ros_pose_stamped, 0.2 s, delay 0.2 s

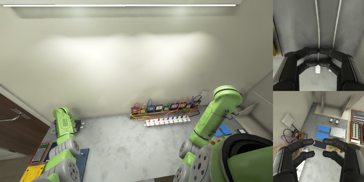R 356 -589 325, 16 -62 -77, -97 -26 1, 20, tips 18 -18 130, 18 18 130, -18 18 130, -18 -18 130. L 543 453 -2, 1 0 -100, 100 1 1, 0, tips 18 7 131, 18 -6 131, -18 -8 130, -18 7 130. Base. Camera 114 -13 804, 71 -11 -69, -15 -99 0
right_pose: {position: {x: 0.3561, y: -0.5892, z: 0.3250}, orientation: {x: 0.745, y: -0.572, z: 0.270, w: 0.211}}
right_gripper: {position: 0.0203}
right_thumb: {thumb_x: 0.0184, thumb_y: -0.0182, thumb_z: 0.1305}
right_index: {index_x: 0.0184, index_y: 0.0180, index_z: 0.1302}
right_middle: {middle_x: -0.0184, middle_y: 0.0180, middle_z: 0.1301}
right_ring: {ring_x: -0.0184, ring_y: -0.0179, ring_z: 0.1304}
left_pose: {position: {x: 0.5431, y: 0.4528, z: -0.0024}, orientation: {x: 0.703, y: 0.712, z: 0.003, w: 0.003}}
left_gripper: {position: 0.0000}
left_thumb: {thumb_x: 0.0184, thumb_y: 0.0074, thumb_z: 0.1308}
left_index: {index_x: 0.0184, index_y: -0.0063, index_z: 0.1307}
left_middle: {middle_x: -0.0184, middle_y: -0.0081, middle_z: 0.1300}
left_ring: {ring_x: -0.0184, ring_y: 0.0072, ring_z: 0.1300}
base: {forward: 0.0000, left: 0.0000, turn_left: 0.000}

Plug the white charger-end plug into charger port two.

right_pose: {position: {x: 0.3565, y: -0.5887, z: 0.3251}, orientation: {x: 0.745, y: -0.572, z: 0.270, w: 0.212}}
right_gripper: {position: 0.0207}
right_index: {index_x: 0.0184, index_y: 0.0180, index_z: 0.1303}
right_middle: {middle_x: -0.0184, middle_y: 0.0178, middle_z: 0.1302}
right_ring: {ring_x: -0.0184, ring_y: -0.0179, ring_z: 0.1305}
left_pose: {position: {x: 0.5428, y: 0.4522, z: 0.0158}, orientation: {x: 0.703, y: 0.711, z: 0.001, w: 0.002}}
left_gripper: {position: 0.0004}
left_thumb: {thumb_x: 0.0184, thumb_y: -0.0007, thumb_z: 0.1259}
left_index: {index_x: 0.0184, index_y: 0.0057, index_z: 0.1228}
left_middle: {middle_x: -0.0184, middle_y: 0.0040, middle_z: 0.1231}
left_ring: {ring_x: -0.0184, ring_y: -0.0038, ring_z: 0.1232}
base: {forward: 0.0000, left: 0.0001, turn_left: 0.000}
